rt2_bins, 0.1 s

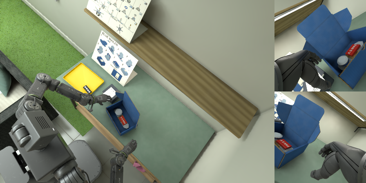R 446 -221 137, 33 19 -93, 94 1 34, 52, tips 12 7 105, 18 71 105, 3 71 105, -10 72 102, -23 74 92. L 505 138 127, 32 -12 -94, -87 35 -34, 62, tips 13 -2 105, 18 -77 105, 3 -77 105, -11 -77 102, -23 -78 90. Base. Camera 213 -323 1505, 36 25 -90, 76 -64 12

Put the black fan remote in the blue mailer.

0 128 128 128 128 128 128 92 128 128 128 128 128 128 128 128 128 128 128 128 128 128 128 127 147 126 129 133 134 59 128 128 128 128 128 128 128 128 128 128 128 128 128 128 128 128 128 128
